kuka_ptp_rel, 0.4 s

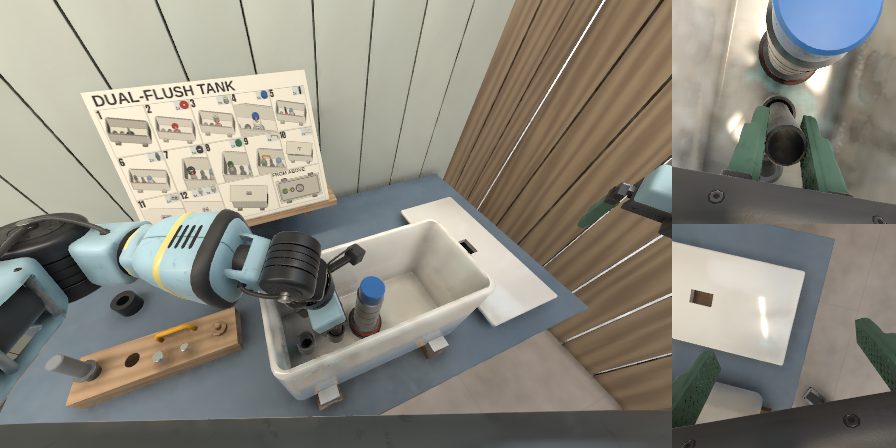R joints 147 87 -107 124 -100 98 79, 408 -472 330, 24 -24 -94, -70 -71 0, 110. L joints 100 24 -92 122 -114 75 29, 373 -7 157, 10 -29 -95, -94 -34 0, 25. Torso joints 427. Base. Head -1 47. Camera 183 -1 616, 68 -1 -73, -2 -100 0

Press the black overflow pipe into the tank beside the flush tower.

R: PTP_REL {A1 -0.06, A2 -0.04, A3 -0.06, A4 -0.05, A5 -0.03, A6 -0.07, A7 0.00}
L: PTP_REL {A1 -0.09, A2 0.13, A3 -0.01, A4 -0.04, A5 -0.04, A6 -0.19, A7 -0.15}
L: GRIP(37.0)
